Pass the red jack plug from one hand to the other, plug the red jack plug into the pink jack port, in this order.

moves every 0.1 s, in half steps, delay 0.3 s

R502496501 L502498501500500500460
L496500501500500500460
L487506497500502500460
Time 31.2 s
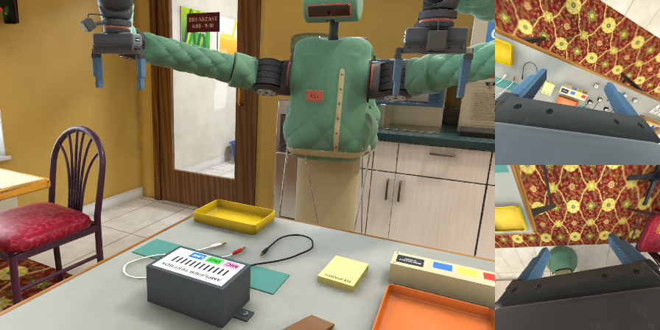C513 R418511503500600500404500528110e391475626 L591509455500600500596500472110e704472511

L467516489500506500460
L444526482500508500460
L423536477500510500465
R500498502 L412542474500510500500e409512454
L403546472500510500500e401514454
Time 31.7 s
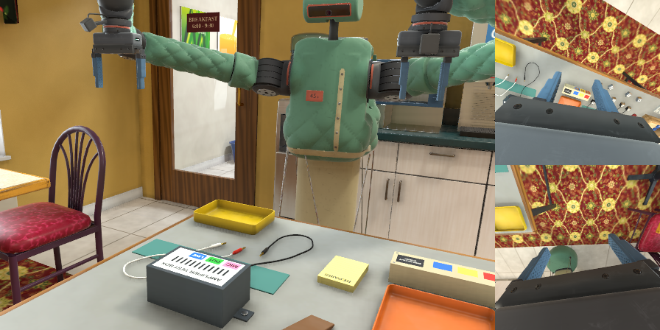C513 R418511503500600500404500528110e391475626 L584512453500600500595500468038e697473507

L400548470498512500500e395520455
L402548470499512502500e396526459
L404550469499510502500e392530462
L407550471499510502500e391530466
R504496501 L405554471498512500500e386534470
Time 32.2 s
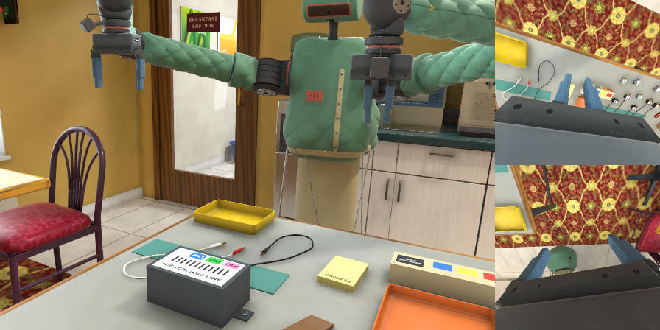C513 R418511503500600500404500528110e391475626 L559525445501600501591500459024e674477497

R504496501 L407554471498510500500e385536474
L407556473500510500500e382538479
L409560472500512502500e381540483
L411562472499512502500
L415564473498510500500
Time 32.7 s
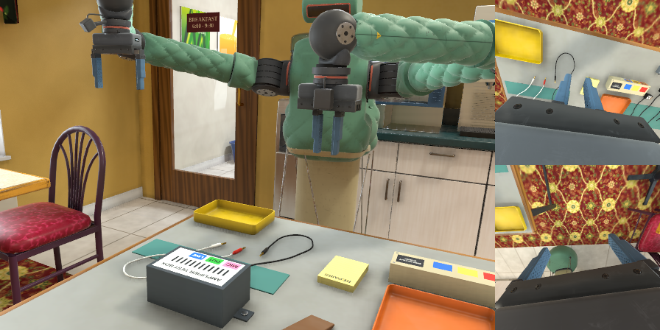C513 R418511503500600500404500528110e391475626 L533540437501600501587500451024e648483491

L418568474498510500500
L420576476498510500500
L429580478498510500500e387558510
Re502510483 L444576482499508502500e404554511
L464566488499506502500
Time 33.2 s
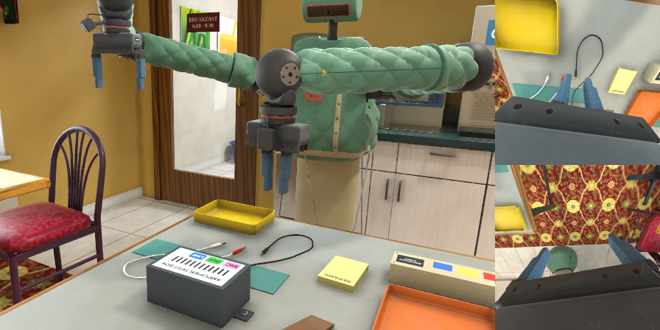C513 R418511503500600500404500528110e391475626 L510559430501600501582500442024e622494490

L484548494
L496536499498502500500
L502516500
hold
hold
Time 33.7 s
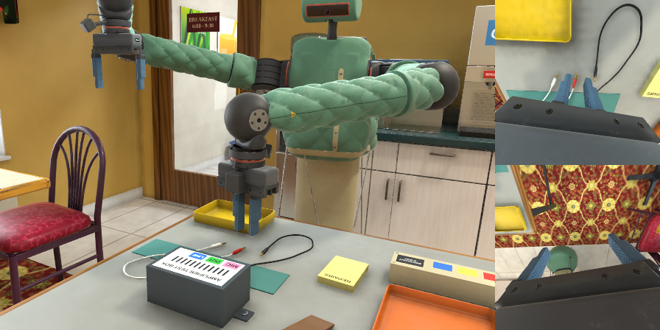C513 R418511503500600500404500528110e391476626 L501575427501600501579500438024e610504491

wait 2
L502496501
L505494503
hold
L504494501
hold
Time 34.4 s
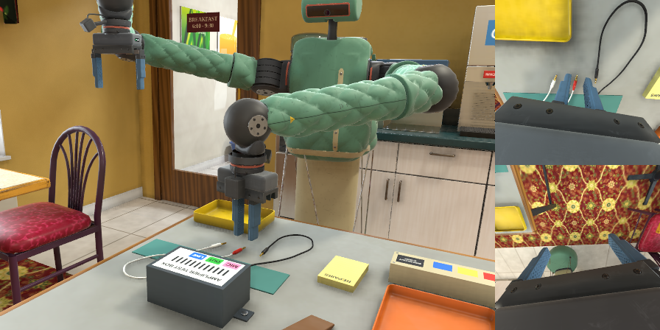C513 R418511503500600500404500528110e391476626 L500576427501600501579500438024e610504491

hold
L502506501
L502516501
L500524502498500500500
L500524502
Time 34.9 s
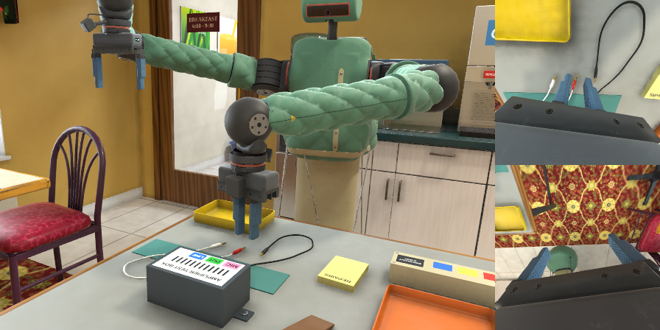C513 R418511503500600500404500528110e391476626 L501576427501600501579500438024e610504491

L502518501
L502510501
L502502501
hold
hold
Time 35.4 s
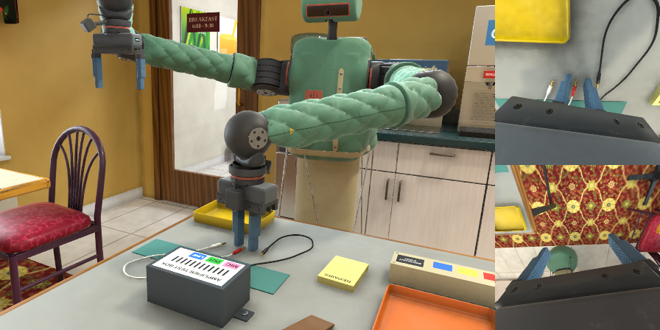C513 R418511503500600500404500528110e391476626 L501582427501600500579499438024e609508492

hold
L502496501500500502476
hold
hold
hold
hold
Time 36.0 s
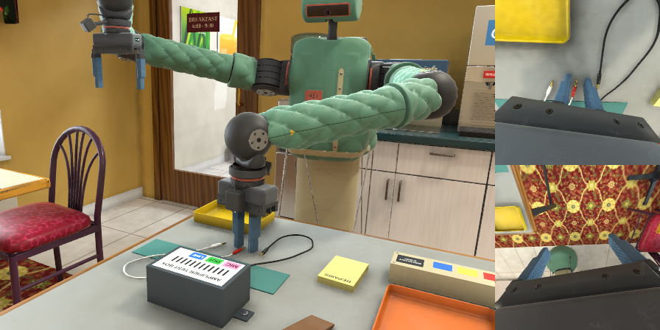C513 R418511503500600500404500528110e391476626 L501582427500600500579500438010e610508492

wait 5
L501498504
hold
hold
L502496501
hold
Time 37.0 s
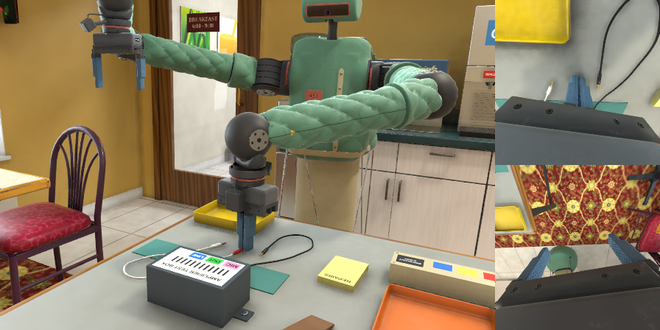C513 R418511503500600500404500528110e391476626 L500582427500600500579500438001e610508492

R504496501500500500460
R508498498498500499460e505498485 L502488501
R512500491495498497460 L504476499e477494506
R522504480490496492460 L506456490500508500500
R533510467487496489460 L508442482500520500500
R545518454485496487473 L510444473500530500500
R553522444485496487500 L511458471500538500500
R559526437485494487500e514518445 L510474475500540500500
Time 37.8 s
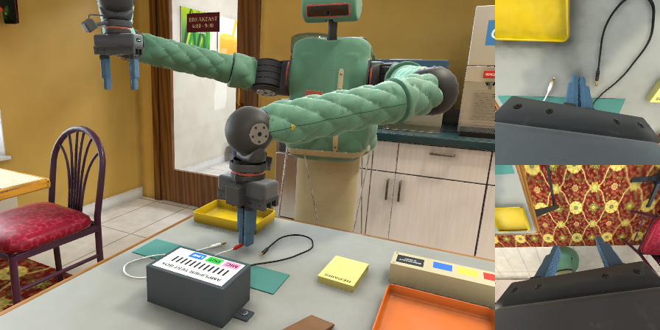C513 R421513500504600496404505527045e391476625 L501577425500600500576500435001e609504491

R564528431484494485500e517516441 L508484484498542500500
R566528431484496485500e518520438 L504490493498552500500
R564528433485496487500e519524440 L504494499500564500500
R563530436485496487500e520526438 L502496501500580500500e467512508
R564532433484494485500e522532435 L502496501500592500500
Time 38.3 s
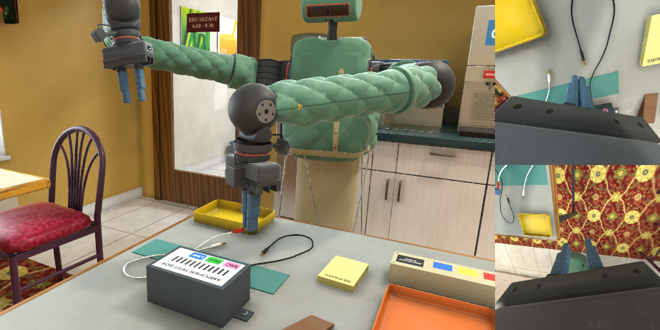C513 R435520483517597483404520521028e393480614 L503569419500600500548500412001e608502492

R564530431482494486500e524532435 L502496501498598500500
R566532433483496488500 L503498503498600500500
R567534435485496487500 L505496503500600500500
R565534435485496487500 L503496503500596500500e468512505
R563534436484496485500 L502498501500586500500
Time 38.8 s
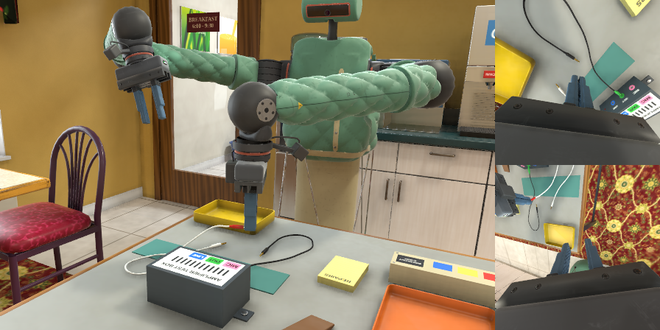C513 R451529465529591471407534512028e398486601 L503569419500600500472500404001e608502492

R563534436482496486500 L500496502499574502500
R563538436483494488500 L500498500495550512500
R563538438483494488500e537550438 L499496494491528523500
R565540437485496487500 L499494488491520531500
R564538440485496487500 L500494484491518531500e530532497
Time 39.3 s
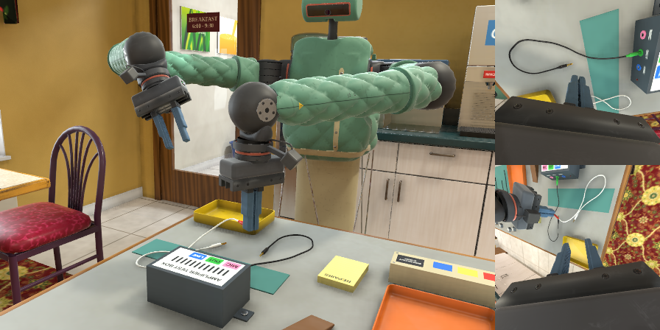C513 R467539448541582461411546503028e404495588 L502569419499600499413499451001e610503491

R562540442484496485500 L499494480489516531500e528532497
R559542445485496487500 L499494480489516531500e522538497
R561552446487496491500 L501496477489516531500e525546500
R559546445490498494500 L500492475491516531500
R556550452 L502494481491518531500
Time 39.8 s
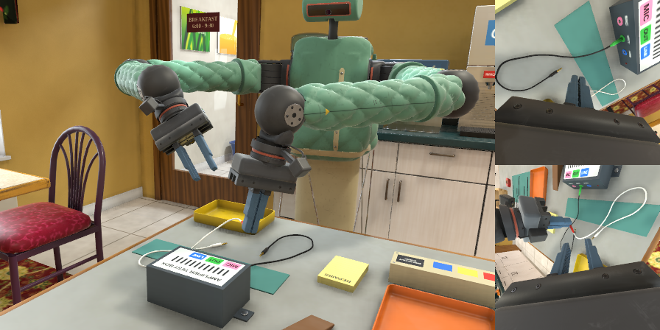C513 R483550431553571453418556492028e412507576 L502569414473596493409472468001e624509490

R548544458 L501492485491516531500
R540538468 L500492492491512525500
R533530476 L501494496494508518500
R519518485 L500494500496504509500
R513512493
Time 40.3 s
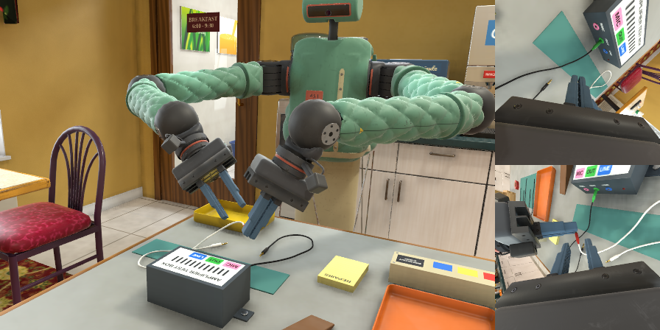C513 R497564418556566450420559488028e424517564 L501568409447584492417446485001e634518490

hold
R504498501
L502496501
hold
hold
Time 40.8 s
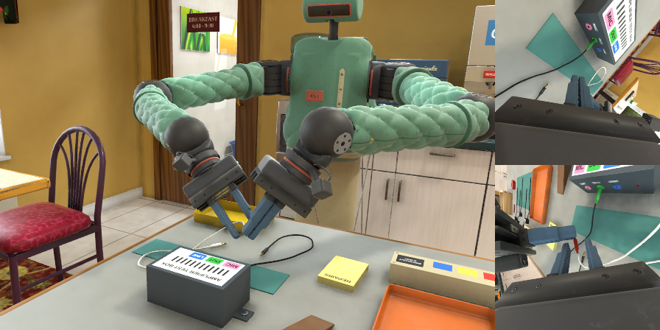C513 R501568414556566450420559488028e426519561 L501568408442581491420441488001e635520490

R502496501
R503494503
R503492503 L499496502
R503492503
L501496504
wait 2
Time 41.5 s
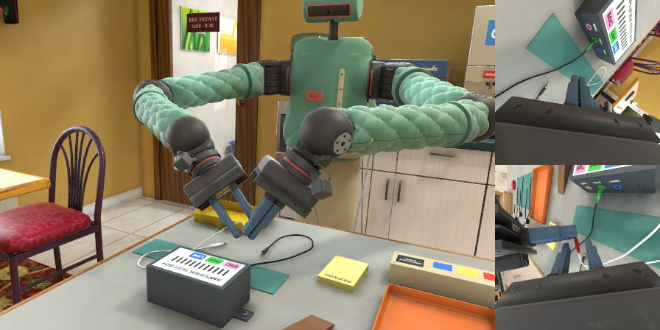C513 R501568414556566450420559488028e426518561 L501568408442581491420441488001e635520490

R502498501
hold
R502498501
hold
hold
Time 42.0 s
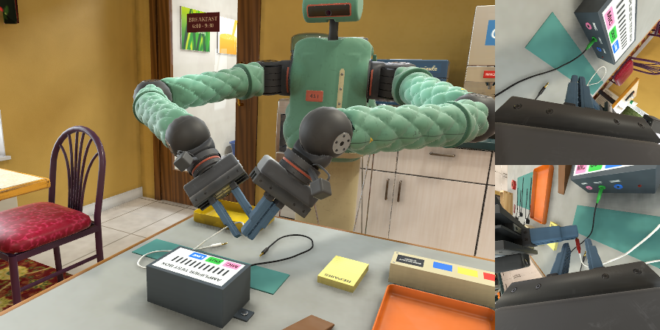C513 R501568414556566450420559488028e426518561 L501568408442581491420441488001e635520490

R500496502
R500496502500500500472
hold
hold
hold
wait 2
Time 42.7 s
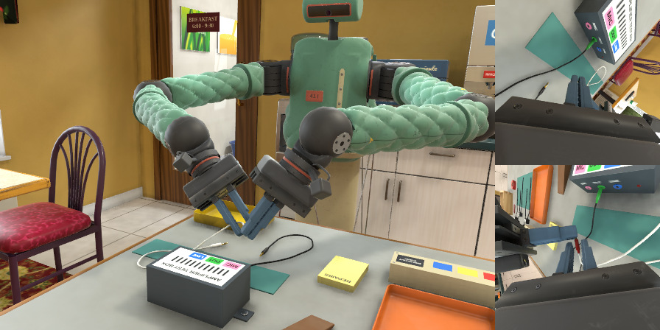C513 R501568414556566450420559488006e426519561 L501568408442581491420441488001e635520490

hold
hold
L500496502500502500524
hold
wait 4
L509490502
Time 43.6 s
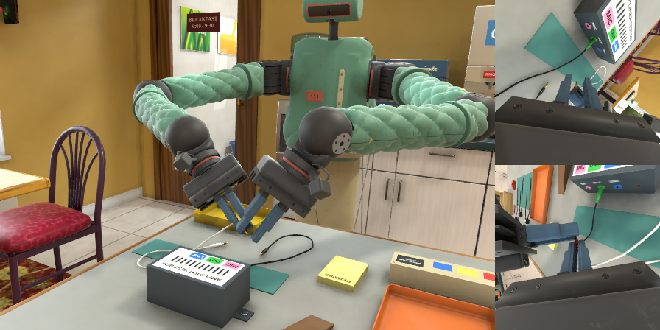C513 R501568414556566450420559488005e426519561 L500568408442581492420441489025e634520490

L517478504
R504496499 L536456506
R503496497499504504500 L562434508e541476499
R506498492501512512500e525476474 L582422509
R509498486503518522500 L593420511
R509498477504522526500 L597426510
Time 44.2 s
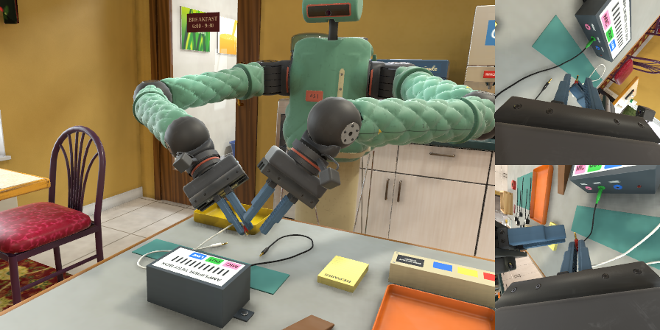C513 R501568414555567449419558489005e427518561 L507560409442581491420441489025e643516490

R508502473506526527500 L601436509
R507502470506526527500 L602442506e567490513
R507500470505526528500 L603446508e565484513
R506502472504526526500 L595452508
R504504474504526526500 L578462508
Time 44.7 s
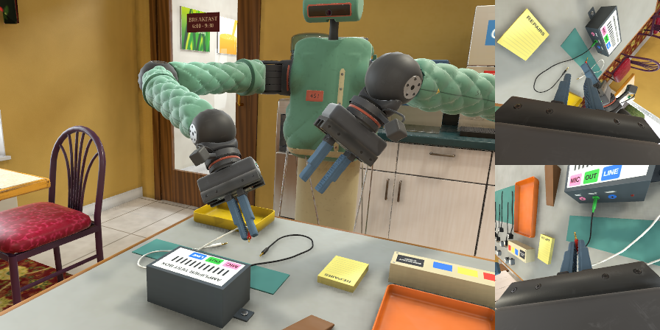C513 R503569407529578444409540508005e435501553 L532542411442581491420441489025e666509493

R502508473505526528500 L557472507
R500512473505524528500 L536482504
R498516476504524526500 L517490504
R495516479504526526500 L505494503
R492516485503522522500
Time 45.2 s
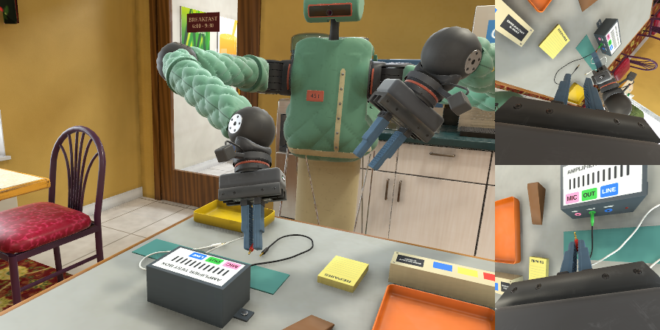C513 R504572399497583445406517530005e452492542 L551534412442581492420441489025e681506497

R493514489502514516500
R493510496502508510500
R498506499501504504500
R496502501
R498500500
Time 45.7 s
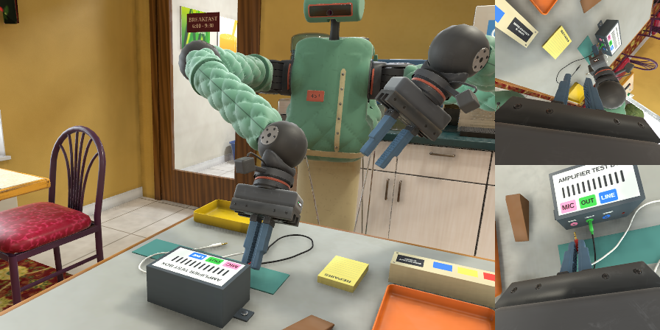C513 R503576394474582449411500545005e467492534 L552534412442581492420441489025e681506497

hold
hold
R499496502
L499496504
R499496502
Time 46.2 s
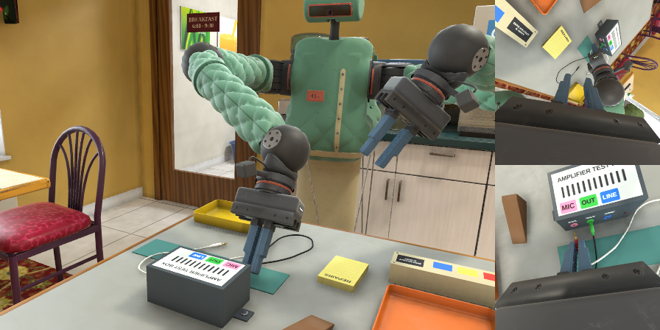C513 R502577394474582449411500546005e468492534 L552534412442581492420441489025e681506497

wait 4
R497496505
hold
hold
L499496502
hold
R499496502
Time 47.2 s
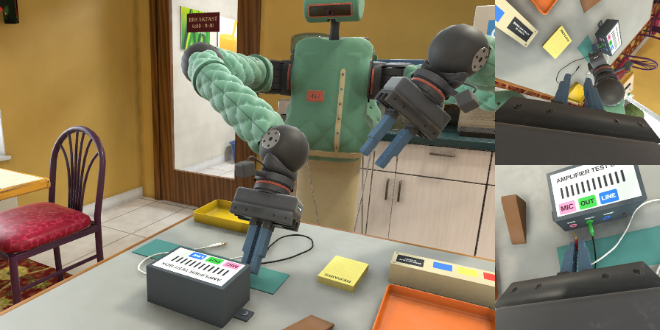C513 R502577394474582449411500546005e467492534 L552534412442581492420441489025e681506497

R498496499
R495496497
R495496495
R494496493
R494496493
R495496495
R495496495
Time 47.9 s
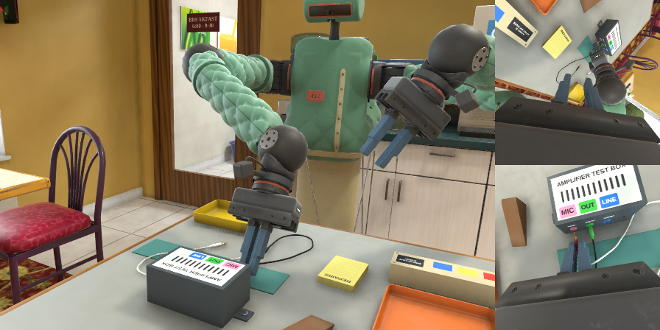C513 R501577392474582450411500546005e469493533 L552534412442581492420441489025e681506497

R494498493
R494496491
R492496492
R491496490
R491496490
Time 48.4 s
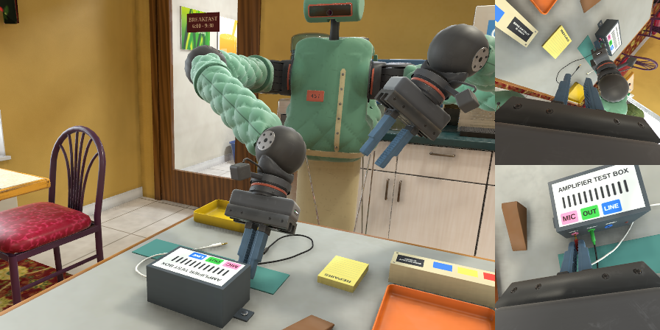C513 R500577390474582450411500546005e471495533 L552534412442581492420441489025e681506497

R491496490
R491496488
hold
hold
R498496499
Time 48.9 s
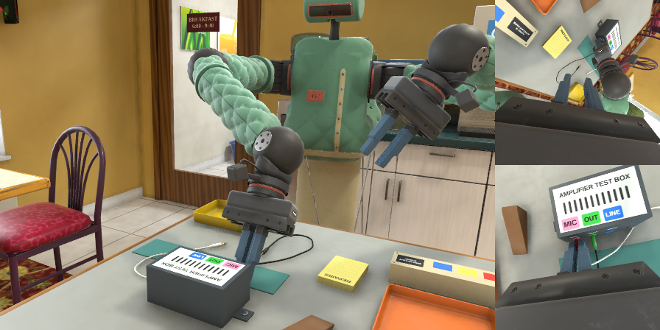C513 R499577388474583450411500546005e472496532 L552534412442581492420441489025e681507497

R499496504
hold
hold
hold
R501496504
hold
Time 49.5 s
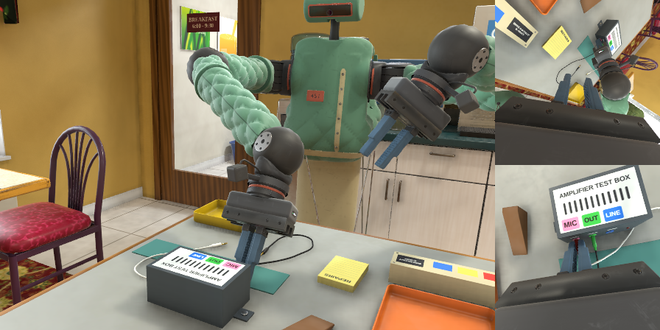C513 R499577388473582449411500546005e471496532 L552534412442581492420441489025e681506497

hold
hold
R501496504500500500514
hold
hold
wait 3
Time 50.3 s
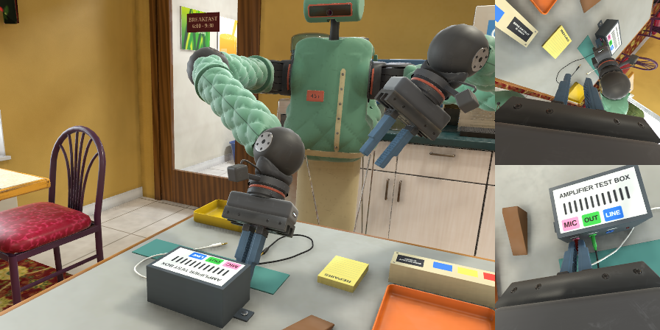C513 R499577388473582449411500546014e472496532 L552534412442581492420441489025e681506497

R500488508
R503478514
R508458523
R515434536
R518414543e490452511
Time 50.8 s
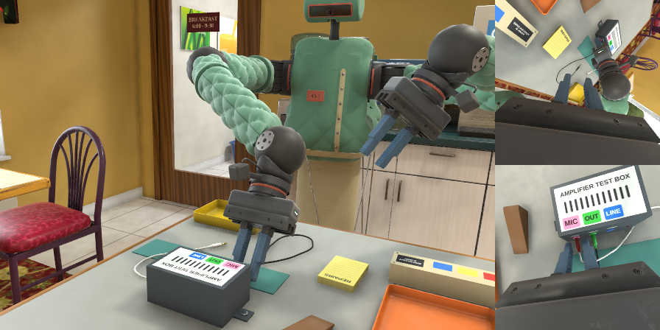C513 R500576389473582449411500546019e471494533 L552534412442581492420441489025e681506497

R520404542
R514416534
R509442520
R502468510
hold
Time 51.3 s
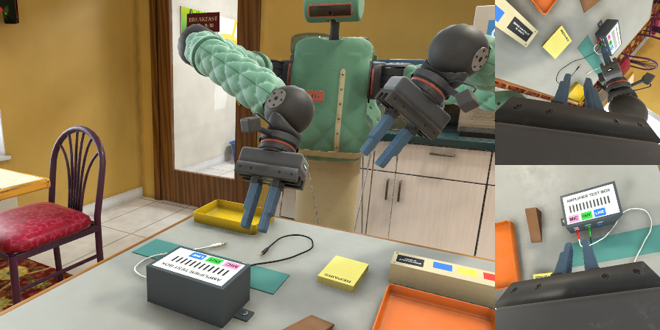C513 R504556398473582449411500546019e464478538 L552533412442581492420441489025e681507497

hold
R499496504
hold
hold
hold
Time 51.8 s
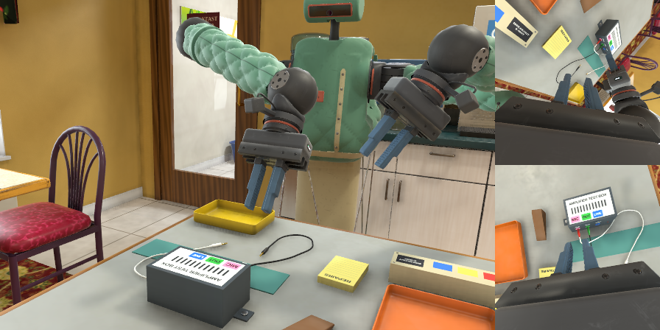C513 R505553399473582450411500546019e463476538 L552534412442581492420441489025e681507497

R499496502
hold
hold
hold
hold
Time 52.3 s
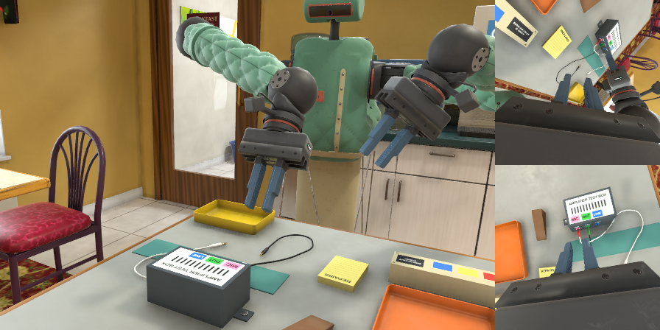C513 R505552399473582450411500546019e463476538 L552534412442581492420441489025e681507497

hold
hold
hold
hold
hold
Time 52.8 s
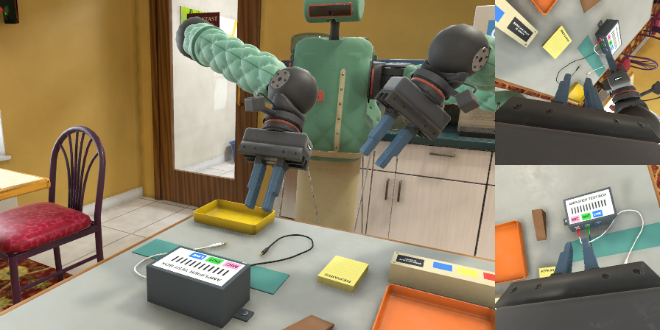C513 R505552399473582449411500546019e463476538 L552534412442581492420441489025e681507497

done
